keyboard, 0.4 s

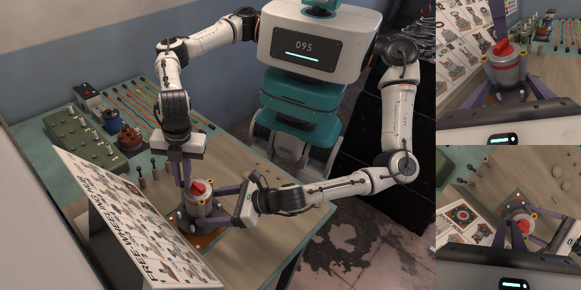R -92 615 512, 0 100 0, 99 0 -15, 14. L -28 712 494, -83 50 24, 28 0 96, 95. Base. Camera 1602, 1 68 73, 100 -1 0

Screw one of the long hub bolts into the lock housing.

R> d1 e46 x7 L> x9
